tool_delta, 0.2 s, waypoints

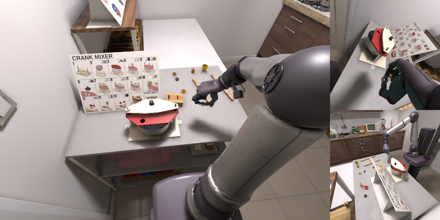R 173 504 431, 0 100 0, -98 0 21, 6, tips 18 32 106, 18 61 108, 6 45 63, -10 43 56, -22 42 51. Base. Camera 633, 0 78 62, 100 0 0

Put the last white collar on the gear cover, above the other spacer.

R521565471499500497494t500503499i501494498m500500500r500500500l500500500
